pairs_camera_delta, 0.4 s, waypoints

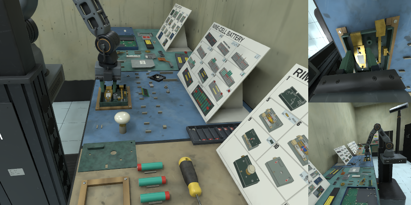R -185 -61 838, -12 81 58, 98 1 18, 34. Base. Camera 1225, 4 -86 -51

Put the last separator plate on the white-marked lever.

position x=+1 y=-25 z=-15 rotation rx=+0.0 ry=-0.1 rz=+0.1 | base forward=+1 left=+0 turn_left=+0.0
